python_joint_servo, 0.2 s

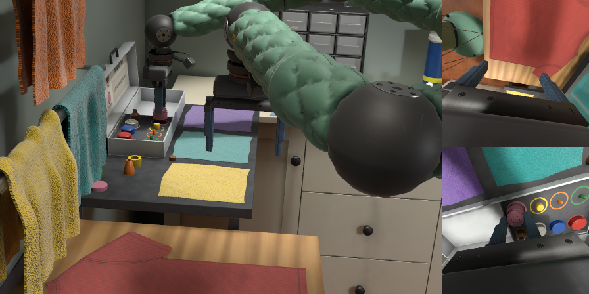R joints 99 53 -116 76 100 -73 20, 891 -527 83, 0 0 -100, 0 100 0, 35. L joints 99 50 -93 125 97 -90 -15, 620 160 252, 0 0 -100, 100 0 0, 110. Torso joints 680. Base. Camera 562 1331 708, 8 -93 -37, -99 -10 4
right.servo_j([1.728, 0.933, -2.022, 1.330, 1.745, -1.273, 0.350])
right.gripper.move(0.035)
left.servo_j([1.733, 0.874, -1.616, 2.180, 1.696, -1.573, -0.268])
left.gripper.move(0.110)
torso.move(0.680)
base.move(0.000, 0.000, 0.000)

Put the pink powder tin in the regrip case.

right.servo_j([1.724, 0.930, -2.022, 1.328, 1.743, -1.271, 0.351])
right.gripper.move(0.032)
